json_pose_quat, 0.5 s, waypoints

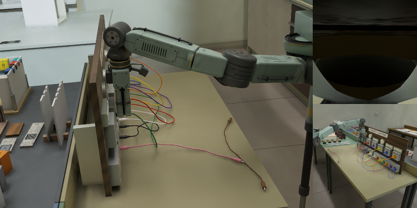R 848 84 183, 3 0 -100, 1 -100 0, 11. Base. Camera 813 1271 723, -5 -91 -41, -99 9 -7
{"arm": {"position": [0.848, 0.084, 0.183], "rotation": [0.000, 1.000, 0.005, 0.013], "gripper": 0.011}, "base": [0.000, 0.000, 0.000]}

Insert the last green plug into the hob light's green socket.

{"arm": {"position": [0.847, 0.084, 0.183], "rotation": [0.001, 1.000, 0.008, 0.013], "gripper": 0.021}, "base": [-0.001, 0.000, 0.001]}
